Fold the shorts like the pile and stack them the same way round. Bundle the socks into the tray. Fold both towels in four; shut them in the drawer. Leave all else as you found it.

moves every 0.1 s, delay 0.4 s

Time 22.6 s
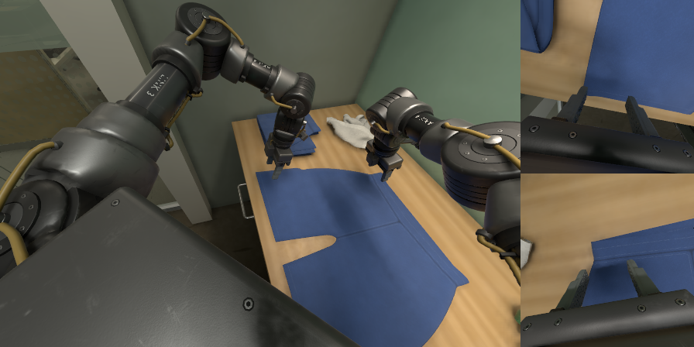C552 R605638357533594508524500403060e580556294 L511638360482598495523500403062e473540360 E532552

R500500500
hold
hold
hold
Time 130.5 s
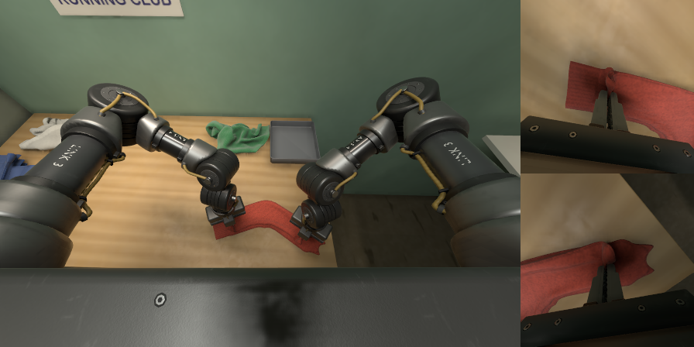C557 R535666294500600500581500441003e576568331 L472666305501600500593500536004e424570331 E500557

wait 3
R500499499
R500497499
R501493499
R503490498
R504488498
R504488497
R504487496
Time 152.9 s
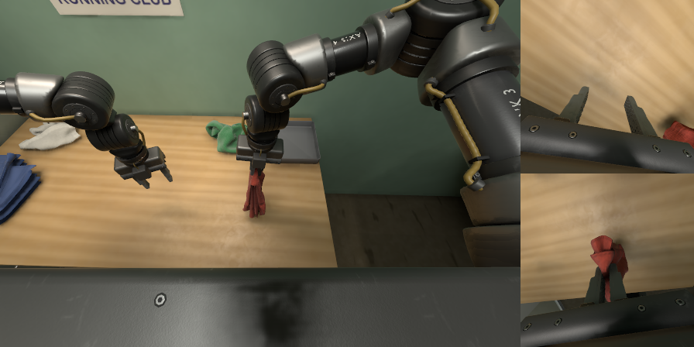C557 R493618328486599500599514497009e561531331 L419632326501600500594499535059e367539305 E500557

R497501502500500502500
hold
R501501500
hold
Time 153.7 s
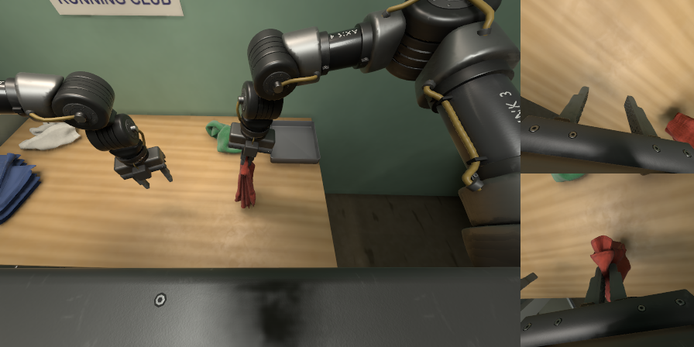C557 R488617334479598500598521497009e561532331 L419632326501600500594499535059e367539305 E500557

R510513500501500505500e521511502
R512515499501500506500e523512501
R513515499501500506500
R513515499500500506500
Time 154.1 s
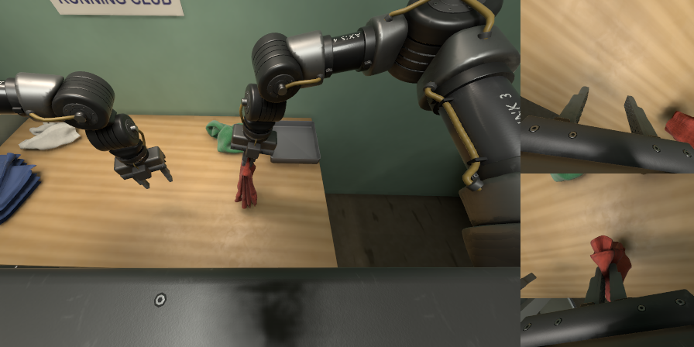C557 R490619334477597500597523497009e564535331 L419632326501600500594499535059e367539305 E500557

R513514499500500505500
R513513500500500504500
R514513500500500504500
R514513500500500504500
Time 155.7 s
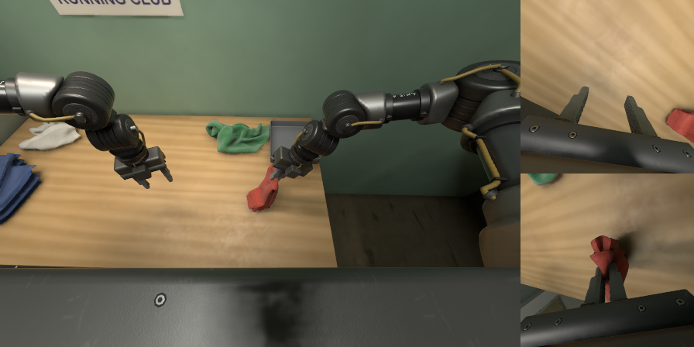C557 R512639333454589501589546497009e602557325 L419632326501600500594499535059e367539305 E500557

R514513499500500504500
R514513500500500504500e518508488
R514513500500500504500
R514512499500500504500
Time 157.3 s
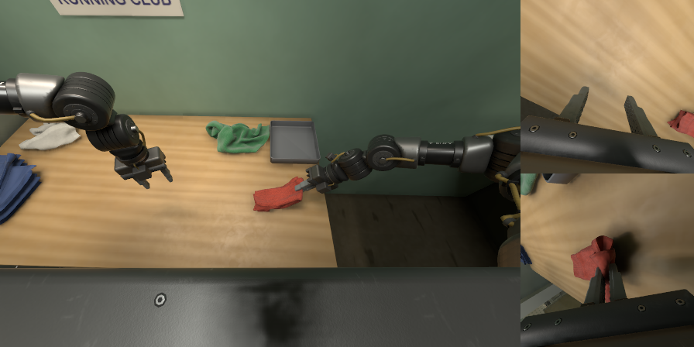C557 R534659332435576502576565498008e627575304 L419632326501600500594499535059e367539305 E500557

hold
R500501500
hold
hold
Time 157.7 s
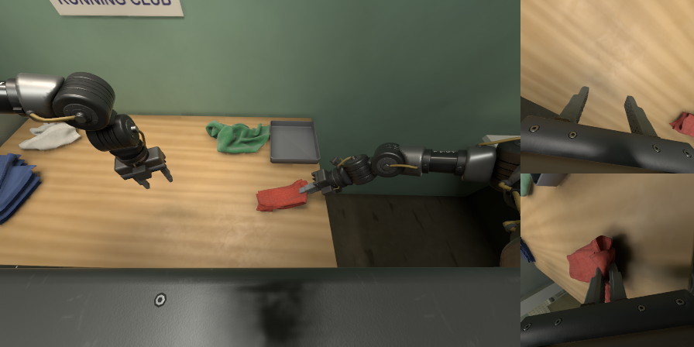C557 R538662332432573502573568498008e629577302 L419632326501600500594499535059e367539305 E500557

R497498500500500500519
R495495500500500500524
R500494500
R510495499500500500523
R518496499500500499500
R522495499500500498506
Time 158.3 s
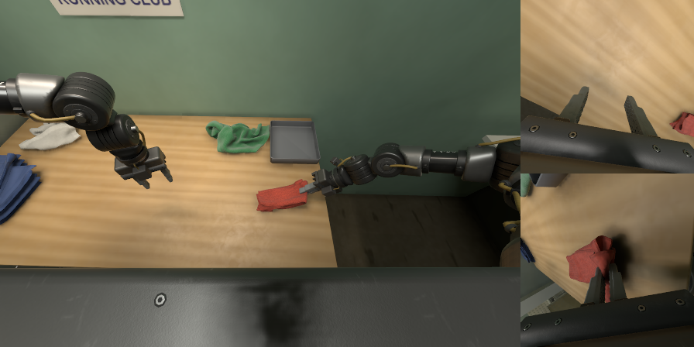C557 R537662332432573502573568498008e629576302 L419632326501600500594499535059e367539305 E500557

R521492500500500494500
R517489499499500490507e503477504
R512485500499500487500e497476510
R508483500499500486504e494477512
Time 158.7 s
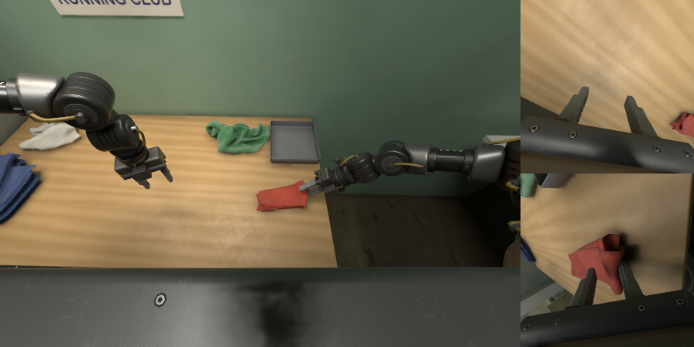C557 R542659332433574502574567498042e632574299 L419632326501600500594499535059e367539305 E500557

R505483500500500487500e492478513
R502485500500500488505
R498486500500500489500
R494486501499500489505
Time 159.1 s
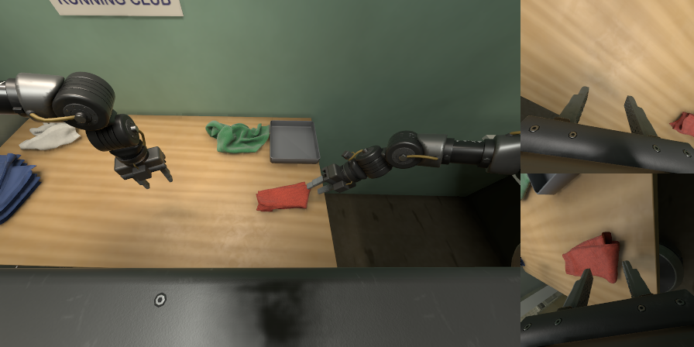C557 R548654332444583502583556497053e633565302 L419632326501600500594499535059e367539305 E500557

R491486502499499489500
R489486503500499489505
R486487502500500490500
R483488501499500490500
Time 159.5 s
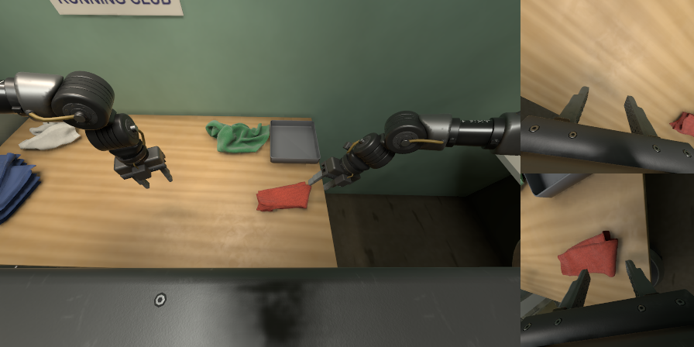C557 R548647332458591502591542497063e627557308 L419632326501600500594499535059e367538305 E500557

R484490501499500491500
R487493502500500493500
R493497501
R498499500500500499503
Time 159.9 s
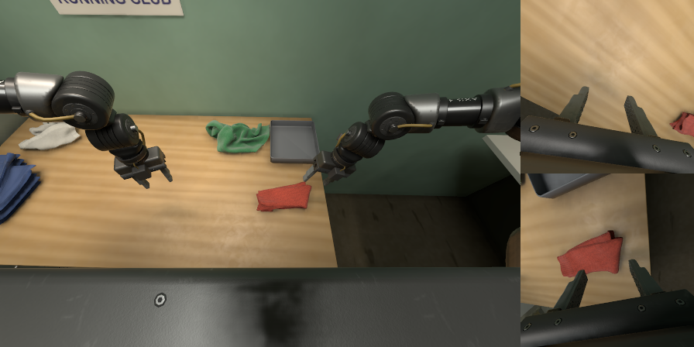C557 R544641333472596501596528497068e616550317 L419632326501600500594499535059e367538305 E500557

hold
hold
hold
hold
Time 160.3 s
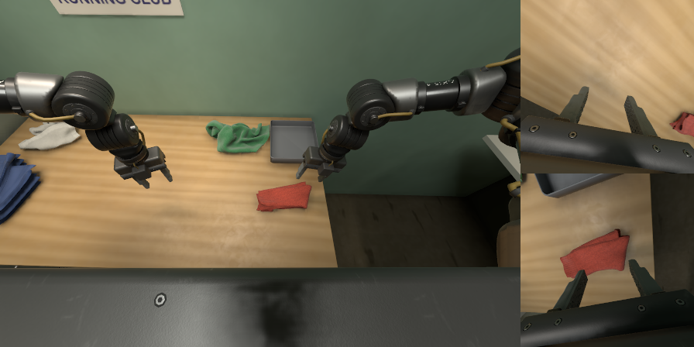C557 R540638333480598501598520497068e609547321 L419632326501600500594499535059e368538305 E500557

hold
hold
hold
R494503498500499498500
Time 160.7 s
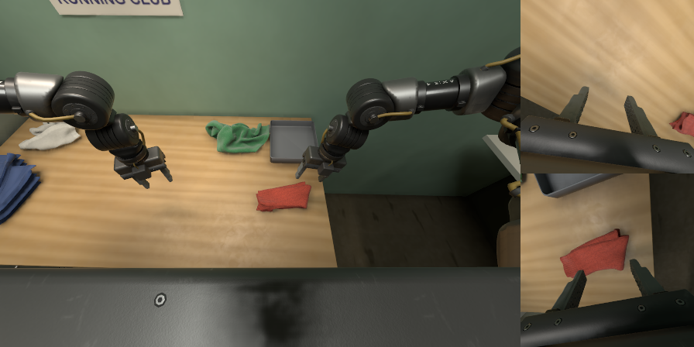C557 R539638333479598501598521497071e608547321 L419632326501600500594499535059e367538305 E500557

R486505496500498497507
R478509493500496494500
R475513492500495493513
R474516492501495492500
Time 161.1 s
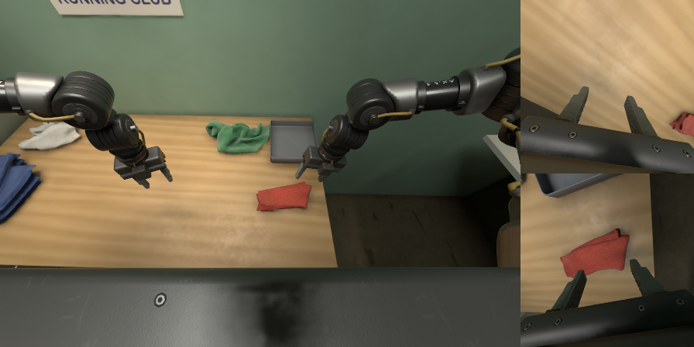C557 R539638333479598501598521497071e607547322 L419632326501600500594499535059e367538305 E500557

R478518493501495492505
R482520494500494492500
R485522496500495492500
R488524497501496495500e469512505
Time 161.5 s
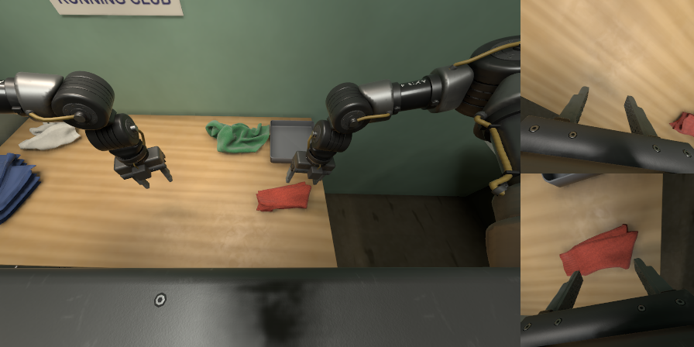C557 R531642331487599500599513503084e592549328 L419632326501600500594499535059e367538305 E500557

R491526497501498497500
R495523498
R497519499
R499510500
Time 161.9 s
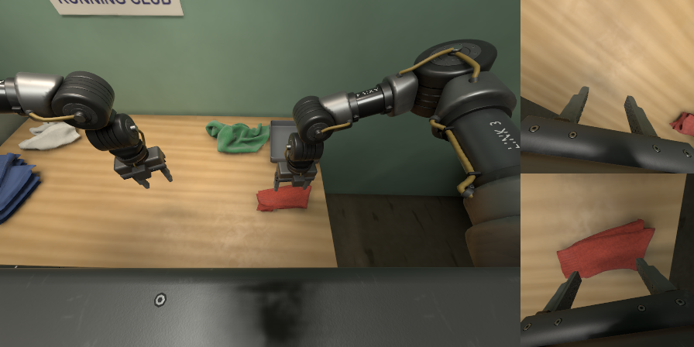C557 R523650329499600500600501510089e576553332 L419632326501600500594499535059e367538305 E500557

hold
hold
R500502500
R501507500
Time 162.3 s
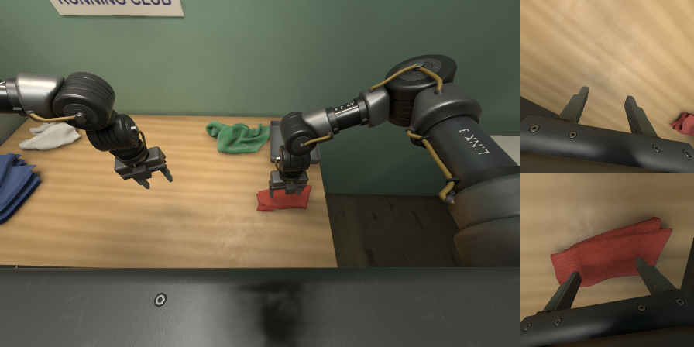C557 R521659328500600500599500511089e573559332 L419632326501600500594499535059e367539305 E500557

R501512500
R501515500
R500515500
R499511499
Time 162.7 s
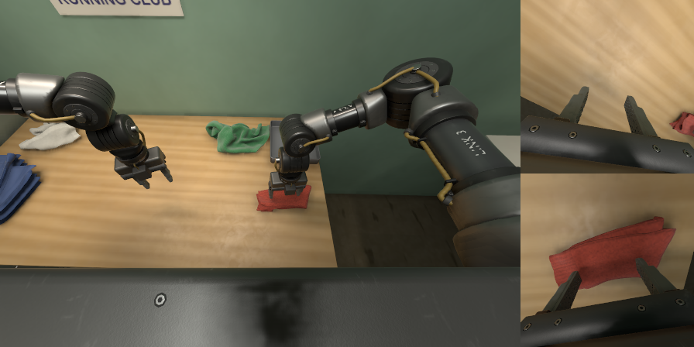C557 R521660328500600500599500511089e573560332 L419632326501600500594499535059e367539305 E500557

R499507500
R500505500
R500504500
R500504500
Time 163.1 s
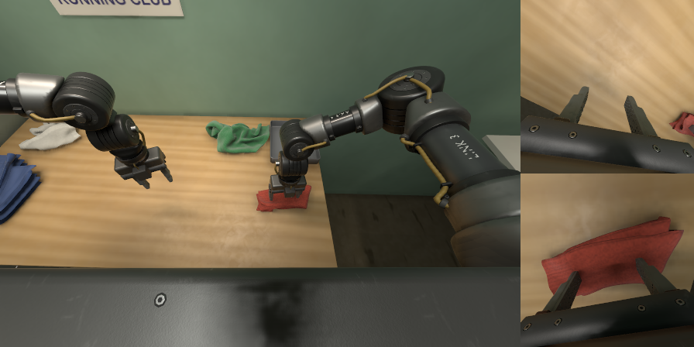C557 R521665328500600500599500511089e572564332 L419632326501600500594499535059e367539305 E500557

R500504500
hold
R500503500500500500492
R500504500
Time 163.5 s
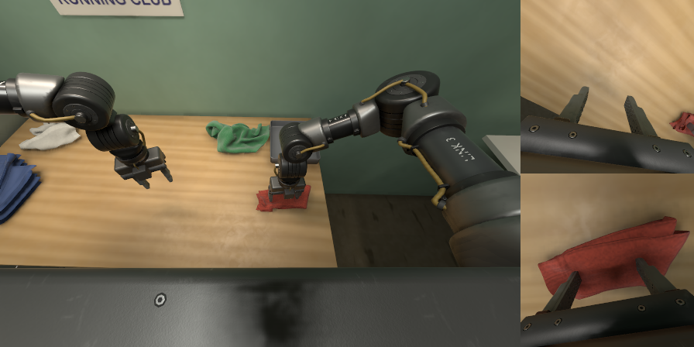C557 R521667328500600500599500511089e572565332 L419632326501600500594499535059e367539305 E500557

hold
hold
R501504500500500500493
hold
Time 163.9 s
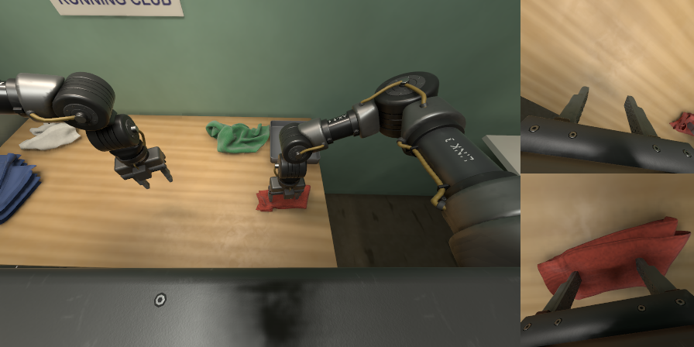C557 R521667328500600500599500511082e572565332 L419632326501600500594499535059e367539305 E500557

hold
hold
R501504500499500500493
hold
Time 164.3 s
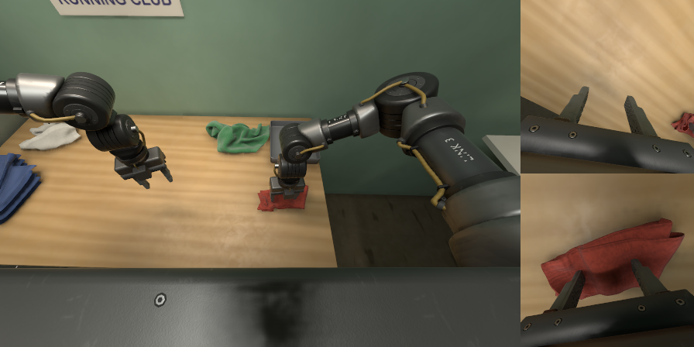C557 R521667328500600501599500511075e572565332 L419632326501600500594499535059e367539305 E500557

R501504500500500500492
hold
hold
hold
R501504500500500500493
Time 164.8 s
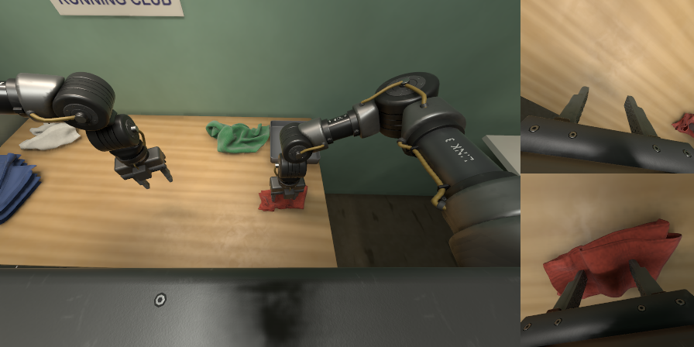C557 R521667328500600500599500511062e572565332 L419632326501600500594499535059e367539305 E500557

hold
R501504500500500499492
hold
hold
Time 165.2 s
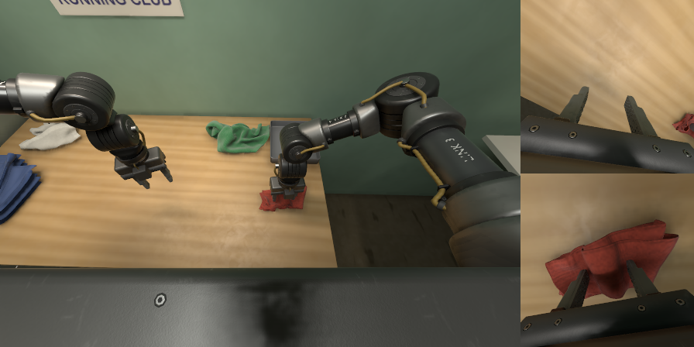C557 R521667328500600500599500511055e572565332 L419632326501600500594499535059e367539305 E500557

hold
R501504500499500500493
hold
R501504500500500500492
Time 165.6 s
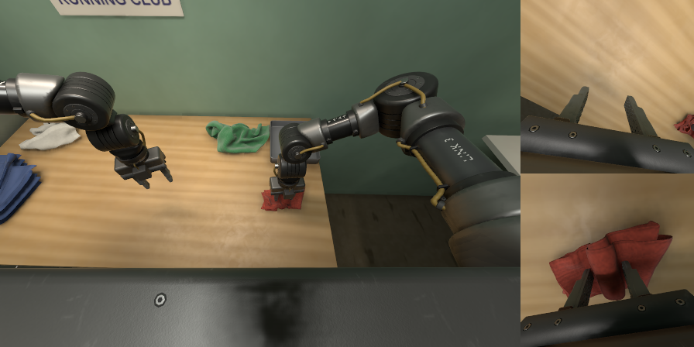C557 R521667328500600501599500511047e572565332 L419632326501600500594499535059e367539305 E500557

hold
R501504499500500500493
hold
R501505500500500500492
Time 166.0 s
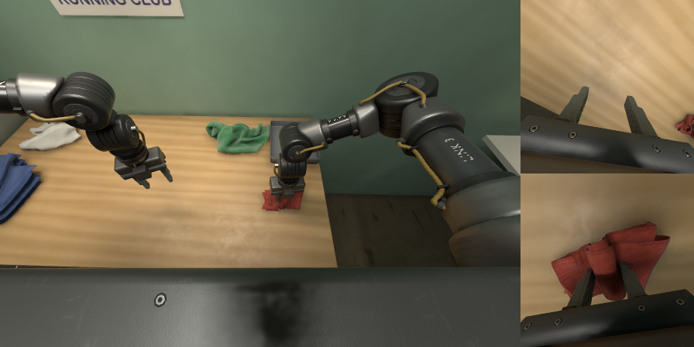C557 R521667328500600500599500511034e572565332 L419632326501600500594499535059e367539305 E500557

hold
R501504500500500500490
R501504500499500500490
R501504500499500500492
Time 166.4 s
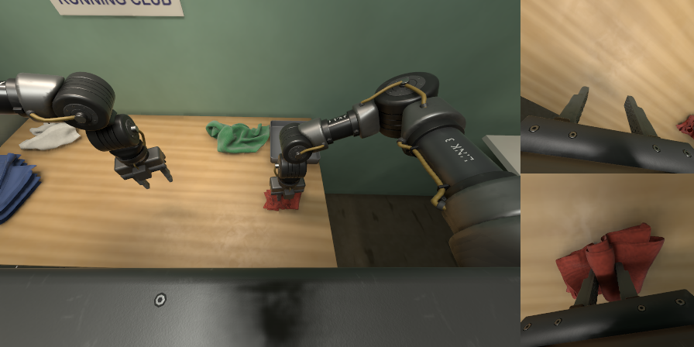C557 R521667328500600500599500511021e572565332 L419632326501600500594499535059e367539305 E500557

hold
R501504500500500500493
R501505500500500499493
R501504500500500499494
